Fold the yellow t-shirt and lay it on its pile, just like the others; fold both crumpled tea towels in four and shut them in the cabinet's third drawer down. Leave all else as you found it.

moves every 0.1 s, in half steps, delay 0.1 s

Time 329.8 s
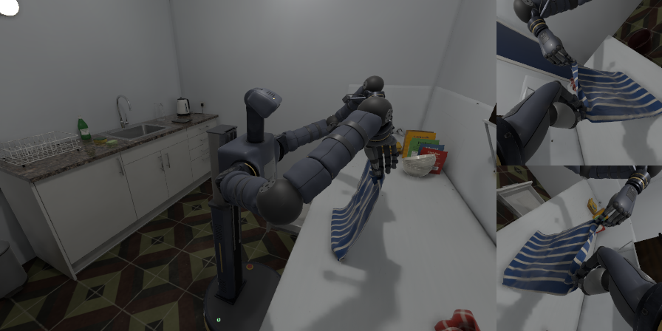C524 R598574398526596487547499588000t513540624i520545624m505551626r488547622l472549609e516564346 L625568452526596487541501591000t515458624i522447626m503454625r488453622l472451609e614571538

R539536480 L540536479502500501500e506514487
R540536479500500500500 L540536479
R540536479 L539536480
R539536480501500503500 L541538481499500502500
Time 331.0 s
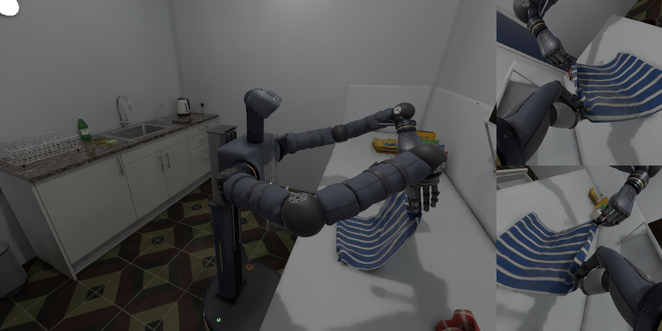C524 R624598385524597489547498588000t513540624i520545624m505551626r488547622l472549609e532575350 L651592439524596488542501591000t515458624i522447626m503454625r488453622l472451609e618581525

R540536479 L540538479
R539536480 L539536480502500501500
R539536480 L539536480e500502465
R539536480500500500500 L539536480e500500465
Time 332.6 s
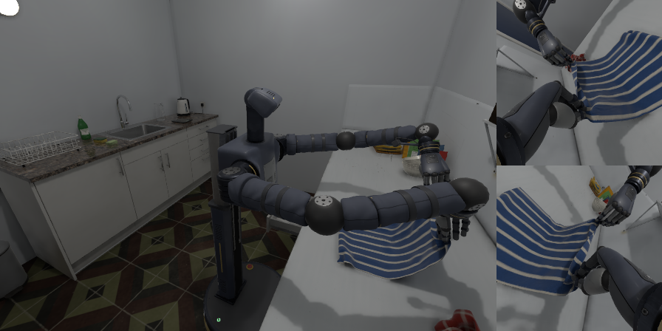C524 R641614376522597490548499588000t513540624i520545624m505551626r488547622l472549609e545582360 L668608430522597489542501591000t515458624i522447626m503454625r488453622l472451609e618584509

R506486496499500497500 L506486496499500497500
R510480493498500495500 L508480493
R508480493 L508478493497500497500
R506480492497500497500 L506478492498500495500
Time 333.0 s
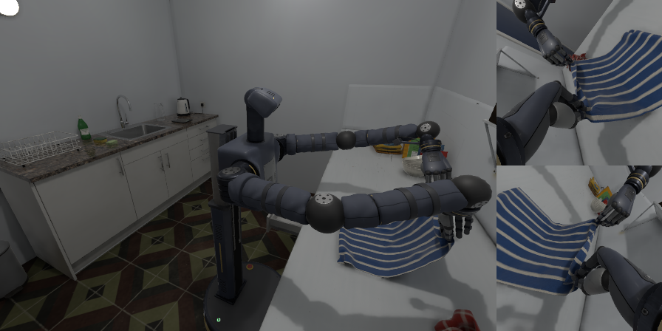C524 R643611375524596489548498588000t513540624i520545624m505551626r488547622l472549609e546580362 L670605429523597489542501591000t515458624i522447626m503454625r488453622l472451609e618582506

R508480493497500497500 L508480493498500495500
R510480493498500495500 L508482493497500497500
R508480493498500495500 L510480493497500497500
R505486494497500497500 L507484494
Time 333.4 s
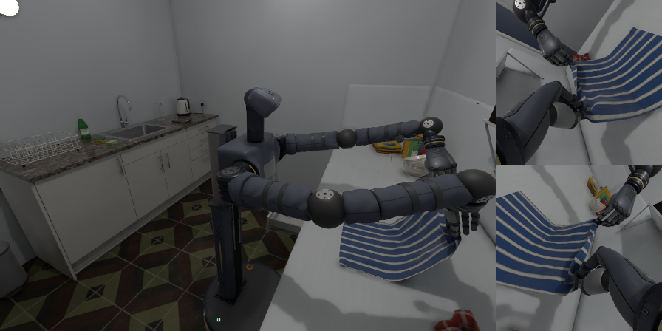C524 R644607373527596487548498588000t513540624i520545624m505551626r488547622l472549609e547579363 L671601428526596487542501591000t515458624i522447626m503454625r488453622l472451609e617579503

L501492498499500497500
hold
hold
hold
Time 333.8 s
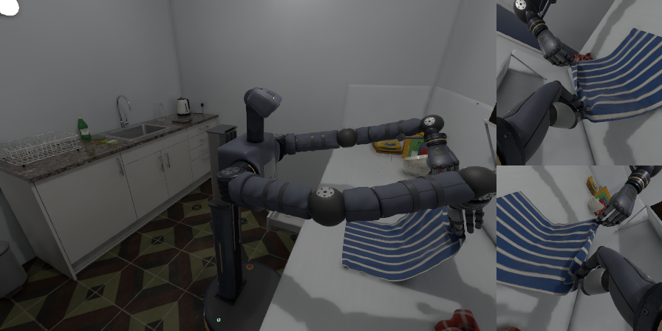C524 R645605373528595486547499588000t513540624i520545624m505551626r488547622l472549609e548578364 L672599427528595486542501591000t515458624i523447626m503454625r488453622l472451609e617579503

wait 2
L500500500
R499498502
R497500501 L497502501
R486508507503500503500 L484508506503500503500
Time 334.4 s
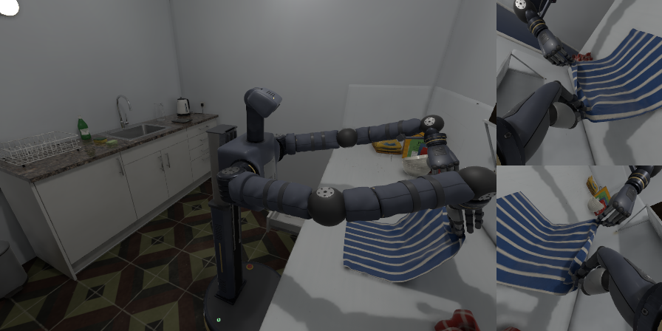C524 R645605373528595486548499588000t513540624i520545624m505551626r488547622l472549609e547578363 L672599427528595486542501591000t515458624i522447626m503454625r488453622l472451609e617579503

R473518512504500506500 L470518513504500506500
R466522513503500508500e471506472 L465522515505500509500
R464522512505500509500 L463522514504500511500
R464520512505500509500 L463522514505500509500e503514537
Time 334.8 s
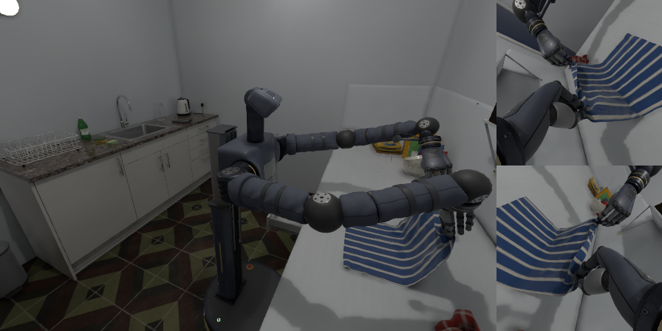C524 R639609375523597488548499588000t513540624i520545624m505551626r488547622l472549609e542580358 L666603430523597489542501591000t515458624i522447626m503454625r488453622l472451609e618584510

R465524515505500509500 L462522516503500508500
R460526517505500509500 L456524520503500508500
R453526521505500509500 L450530524504500511500
R451528522505500509500 L447530525504500511500
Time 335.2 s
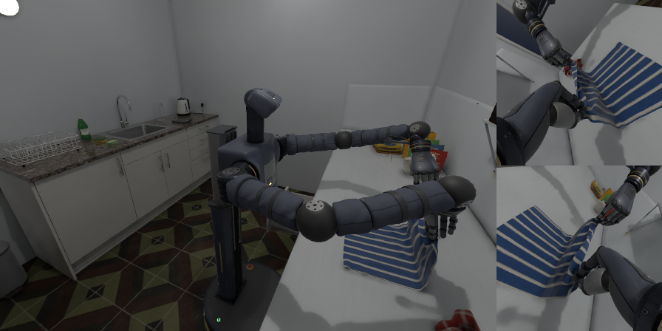C524 R632614378518598491548499588000t513540624i520545624m505551626r488547622l472549609e538582354 L658608433518598491542500591000t515458624i523447626m503453625r488453622l472451609e619586517

R452528520505500509500 L445530524505500509500
R457526518503500508500e470504480 L453528521503500508500
R464524517504500506500 L461526520503500508500
R469522515504500506500 L463526519504500506500
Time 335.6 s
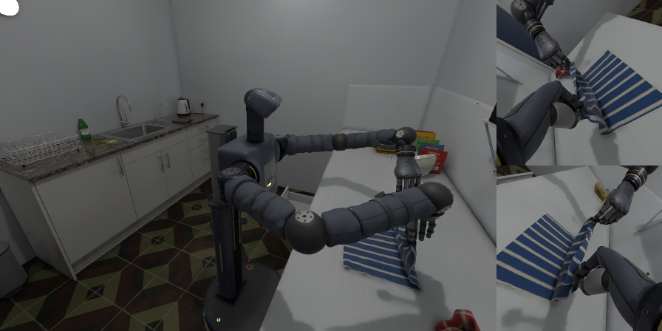C524 R620621383512599494548499588000t513540624i520545624m505551626r488547622l472549609e530585347 L646615438511599494541501591000t515458624i523447626m503453625r488453622l472451609e619593528

R469522515504500506500 L464526517502500505500e497510527
R467522514502500505500 L465526515502500505500e495506531
R467522514502500505500 L462526516504500506500e495510526
R467526514504498506500 L464528517504500506500e495518522
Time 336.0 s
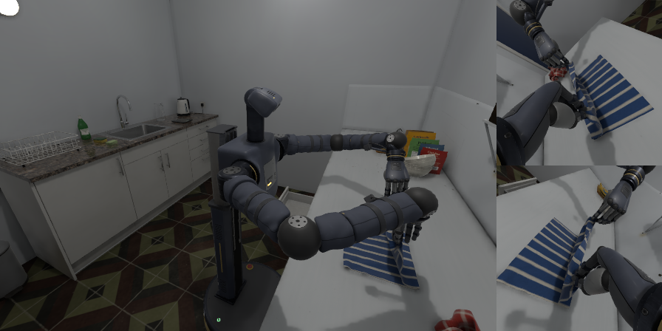C524 R613626386507600496548500588000t513540624i520545624m505551626r488547622l472549609e525587345 L638621442508600497541500591000t515458624i523447626m503453625r488453622l472451609e618595534

R470526513504498506500 L467530516503500508500e494516524
R469530515503500508500 L465536515503500508500
R469528515503502508500 L464536517503500508500
R469526515504500506500 L464532517502500505500
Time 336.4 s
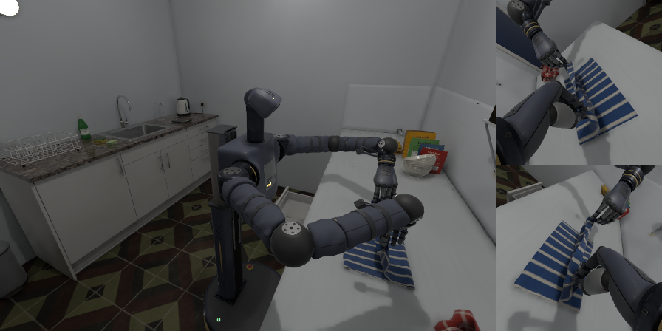C524 R607631390502600499548500588000t513540624i520545624m505551626r488547622l472549609e522590343 L630628446502600499541500591000t515458624i523447626m503453625r488453622l472451609e616599539

R467530514504500506500 L466534518502500505500
R467528514504500506500 L464534517503500508500
R470528513504500506500 L467534516503500508500
R477526512 L475530513502502505500
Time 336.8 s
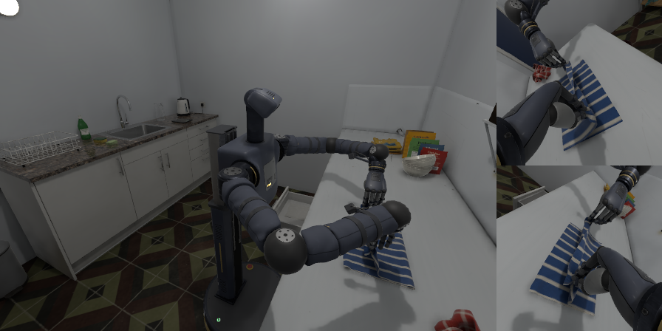C524 R600638393498600502548500588000t513540624i520545624m505551626r488547622l472549609e518593341 L622635449498600501541500591000t515458624i523447626m503453625r488453622l472451609e614603544

R482522510501498503500 L481526509
R486520507501498503500 L483526508501502503500
R486520507 L483526508
R486520507501500503500 L485524509501500503500
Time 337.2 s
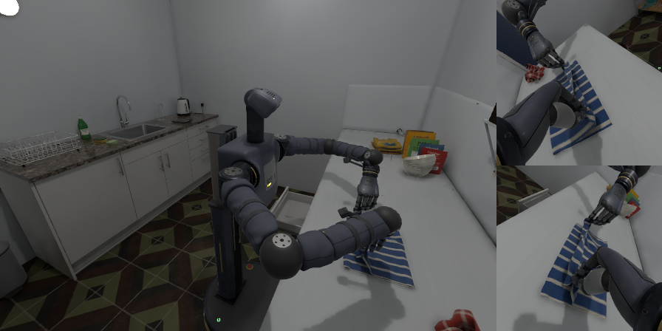C524 R596643395496600503547500588000t513540624i520545624m505551626r488547622l472549609e516595340 L618641451495600502542500591000t515458624i523447626m503453625r488453622l472451609e613605547

R484520506501498503500 L485524509
R484520506e493502497 L485524509502502501500e496502509
R486520507501498503500 L483524508501502503500
L489514504
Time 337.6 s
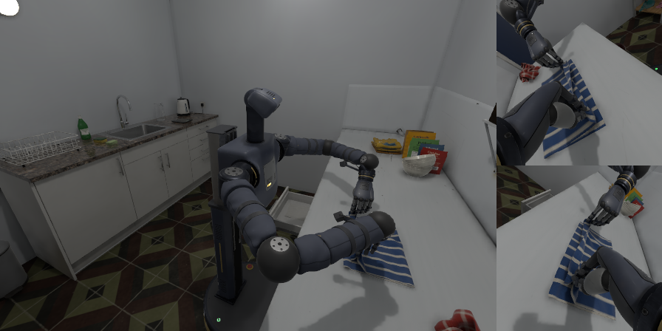C524 R592647396494600503546500589000t513540624i520545624m505551626r488547622l472549609e515596340 L614647453494600503543500590000t515458624i523447626m503453625r488453622l472451609e612606549

R497504503
hold
hold
hold
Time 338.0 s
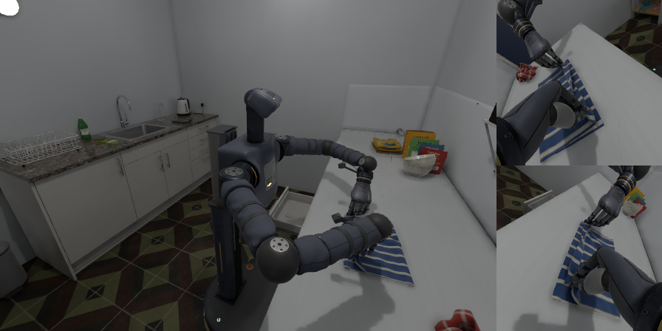C524 R592648397493600503546500589000t513540624i520545624m505551626r488547622l472549609e515596340 L613648454493600503543500590000t515458624i523447626m503453625r488453622l472451609e612607549

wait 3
R514482493499498497500 L513480495496498489500
R530466487498496495500 L529458489491496481500
R537458486497496492500 L536448488488496477500
R534460487496496494500 L536452488488496477500
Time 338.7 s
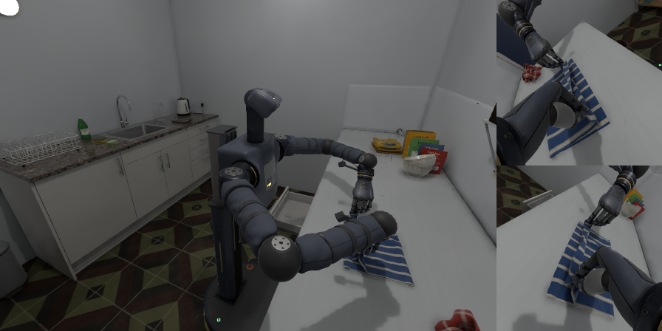C524 R596643395496600502544500590000t513540624i520545624m505551626r488547622l472549609e518595341 L618642452503600498541500591000t515458624i523447626m503453625r488453622l472451609e612604549

R534458487496496494500 L534452487488496477500
R535458485497496492500 L535452485488494477500
R535460485497496492500 L535452485488494477500
R538460484496496494500e525476513 L537452486488496477500
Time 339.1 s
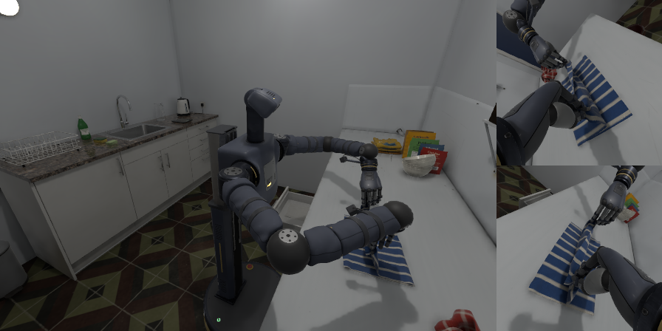C524 R604635392501600500542499591000t513540624i520545624m505551626r488547622l472549609e522592343 L626632448520598490538502592000t515458624i523447626m503453625r488453622l472451609e613601550

R546462481496496494500 L543454482488498477500e503480497
R554464478495498491500 L551460479489500480500
R559466476495500491500 L555462476489500480500
R560468474495500491500 L556464477490500478500
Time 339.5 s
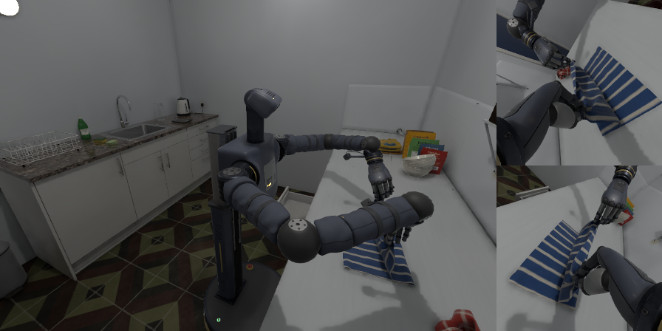C524 R614627387507600497540500592000t513540624i520545624m505551626r488547622l472549609e530587348 L637622444535592483537503593000t515458624i523447626m503454625r488453622l472451609e614598547

R560466474495500491500 L556462477490500478500
R559464476495500491500 L554464478488500479500
R559464476495500491500 L554464478488500479500
R553470480495500491500 L548468480489500480500
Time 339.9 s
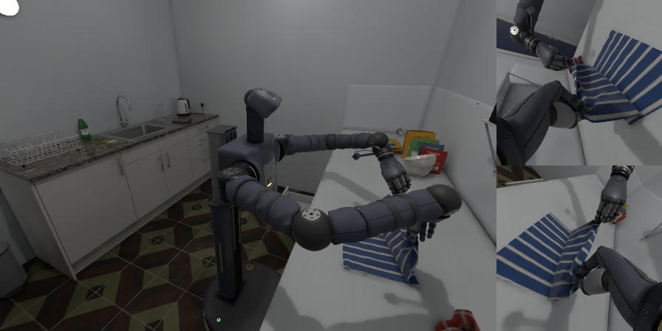C524 R626620382512599495540500592000t513540624i520545624m505551626r488547622l472549609e537585353 L648615439547585476538505592000t515458624i523447626m503454625r488453622l472451609e615597544

R520496494499500497500 L517494492492500483500
R482520505501500503500e482506486 L481524509493500486500
R462532511502502505500e467512472 L461538518494500489500
R459532514504500506500e470514473 L457536518496500489500e483512543
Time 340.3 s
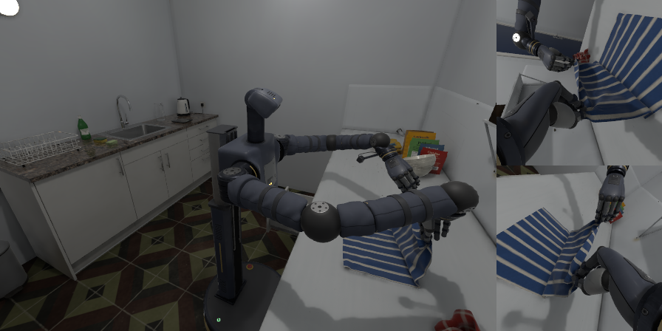C524 R630620381513599494540501592000t513540624i520545624m505551626r488547622l472549609e539585354 L652614438558576471539506592000t515458624i523447626m503454625r488453622l472451609e614600548

R462534516504500506500 L460536515497500492500
R467532514502500505500 L466536513496500494500
R467532514502500505500 L467536514498500495500
R467530514504500506500 L467532514498500495500
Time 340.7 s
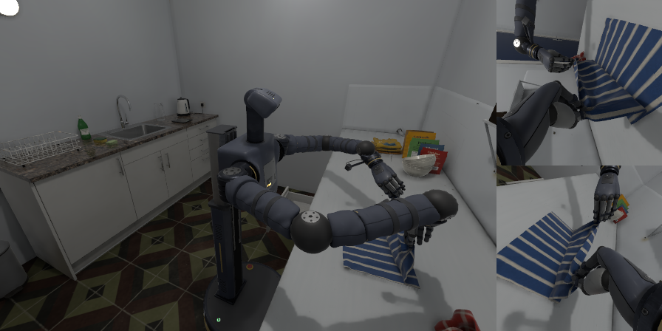C524 R622627384509599495540501592000t513540624i520545624m505551626r488547622l472549609e533588350 L643622441563571469539506592000t515458624i523447627m503454625r488453622l472451609e610602555

R466530513504500506500 L467532514496500494500
R466530513504500506500 L467534514
R465534515504500506500 L467536516497500497500
R465536515504500506500 L464540517498500495500
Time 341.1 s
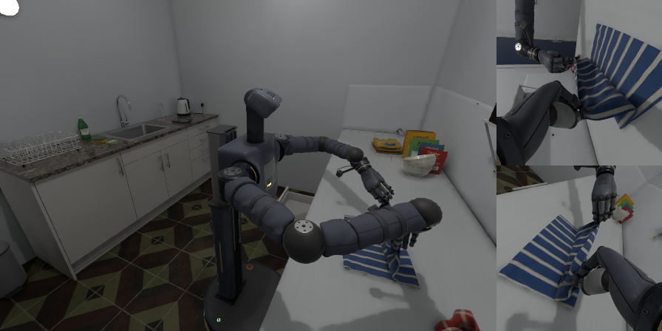C524 R615632387505600498540500592000t513540624i520545624m505551626r488547622l472549609e530591347 L637628444565569467539506592000t515458624i523447627m503454625r488453622l472451609e608605559

R464538517504500506500e479510488 L462542516498500495500
R464536517502500505500 L462542516
R464536517502500505500 L462540516499500497500
R465536515504500506500 L462540516497500497500
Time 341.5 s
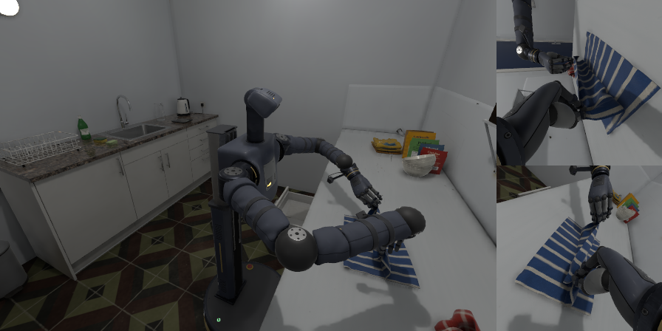C524 R607641391501600500540500592000t513540624i520545624m505551626r488547622l472549609e524595344 L629638448567566466539507592000t515458624i523447627m503454625r488453622l472451609e603610565

R469532510 L467534514499500497500
R474526508 L473528512
R476524509 L475524511
R476524509 L474524508
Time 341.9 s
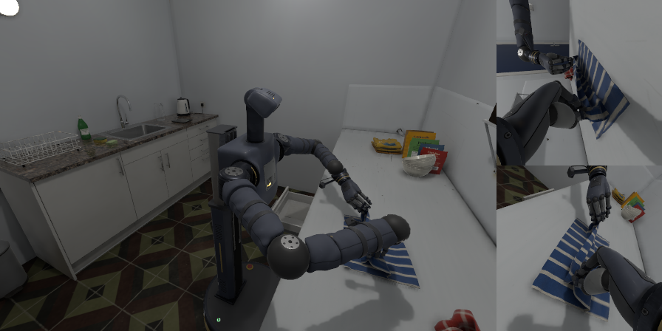C524 R600648393499600501540499592000t513540624i520545624m505551626r488547622l472549609e520598342 L622645451568564466539507592000t515458624i523447627m503454625r488453622l472451609e599613568

R478524510 L474526508
R479520508 L476524509
R487512505 L486514507
R495504502
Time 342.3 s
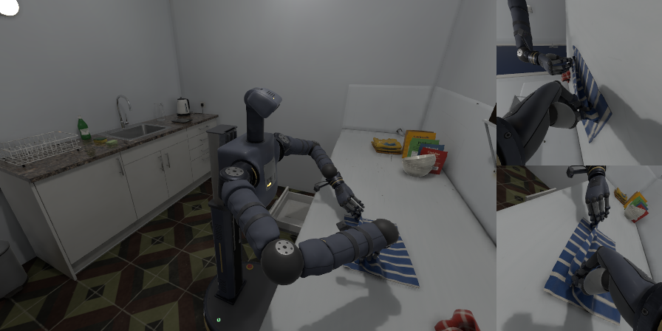C524 R595653395499600501540499592000t513540624i520545624m505551626r488547622l472549609e517600341 L617650452568565466539507592000t515458624i523447627m503454625r488453622l472451609e597616570

L500500500
hold
hold
R493500501 L491500505499500497500
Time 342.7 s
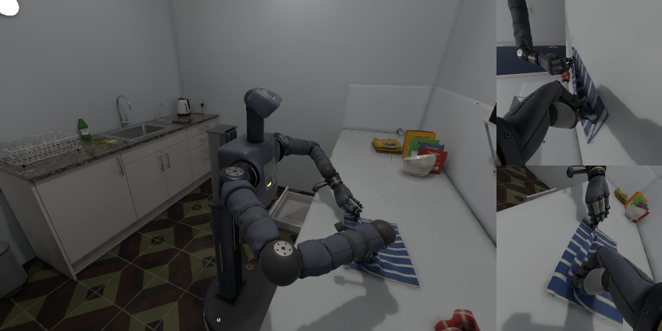C524 R595653395498600502540499592000t513540624i520545624m505551626r488547622l472549609e517600341 L617650453568565466539507592000t515458624i523447627m503454625r488453622l472451609e597616570

R488502503 L483502508
R485502504 L480502511499500497500
R485502504 L480502511497500497500
R485502504 L480504511
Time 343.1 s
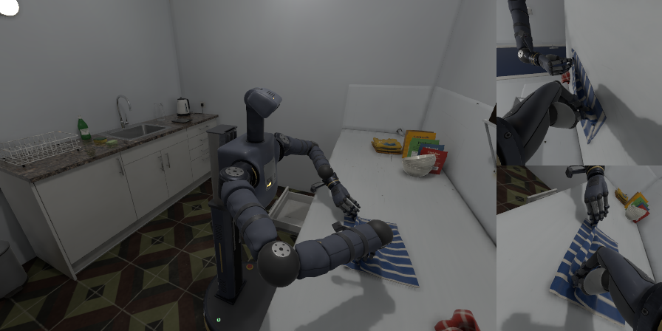C524 R593653396498600502540499592000t512540624i520545624m505551626r488547622l472549609e515600340 L614650454569563466539507592000t515458624i523447627m503454625r488453622l472451609e595616571

R485500504 L480504511499500497500
R490500502 L489502506
hold
L500500500
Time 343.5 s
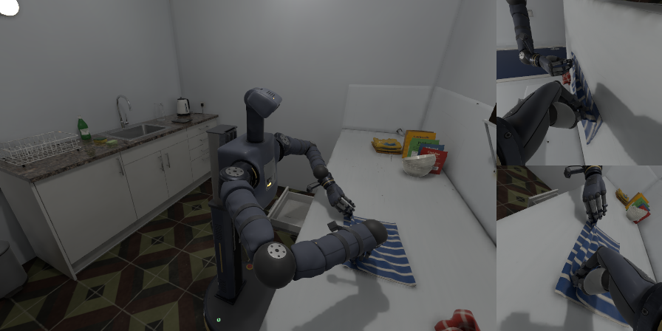C524 R590653396499600501540499592000t512540624i520545624m505551626r488547622l472549609e513600340 L610651456571561465540507592000t515458624i523447627m503454625r488453622l472451609e593617573

hold
hold
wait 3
L499502502
hold
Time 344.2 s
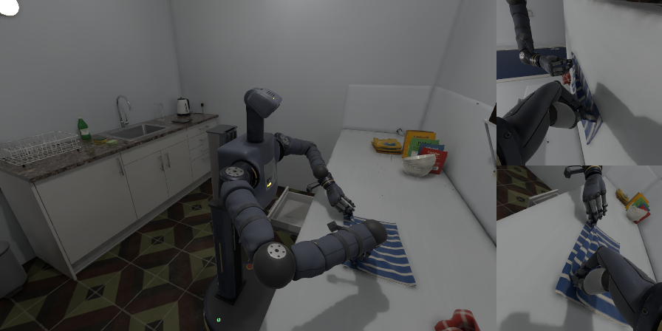C524 R590654396498600502540499592000t512540624i520545624m505551626r488547622l472549609e513600340 L610651456571561465540507592000t515458624i523447627m503454625r488453622l472451609e593617573

hold
hold
R501492498499500502500e506486501
R503484497501500503500e508486501
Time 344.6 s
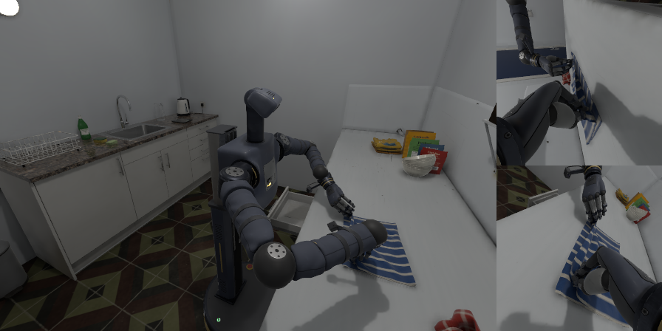C524 R590653396498600501540500592000t512540624i520545624m505551626r488547622l472549609e513599340 L610651456571562465540507592000t515458624i523447627m503454625r488453622l472451609e593617574

R505482498503500503500 L497498501
R503484499502500505500
R501490498 L497500501
R503496499
